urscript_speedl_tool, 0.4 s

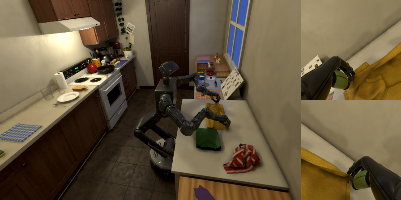R 556 935 1093, 46 88 -13, 84 -48 -25, 0, tips 16 43 122, 21 57 125, 4 56 124, -12 53 122, -27 54 109. L 578 886 1398, 36 93 -9, -90 37 23, 0, tips 16 -44 122, 21 -57 125, 4 -54 124, -12 -51 122, -28 -53 109. Base. Camera 1795, -6 49 87, 99 11 0

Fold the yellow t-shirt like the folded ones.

speedl(in_tool([-0.001, -0.015, 0.007, -0.18, -0.01, -0.01]), a=5) # right
rq_move(255) # right
set_thumb([0.000, 0.000, 0.000]) # right
set_index([0.000, 0.000, 0.000]) # right
set_middle([0.000, 0.000, 0.000]) # right
set_ring([0.000, 0.000, 0.000]) # right
set_little([0.000, 0.000, 0.000]) # right
speedl(in_tool([-0.001, 0.058, 0.034, 0.12, -0.01, 0.00]), a=5) # left
rq_move(255) # left
set_thumb([0.000, 0.000, 0.000]) # left
set_index([0.000, 0.000, 0.000]) # left
set_middle([0.000, 0.000, 0.000]) # left
set_ring([0.000, 0.000, 0.000]) # left
set_little([0.000, 0.000, 0.000]) # left
set_base([0.000, 0.000, 0.000])
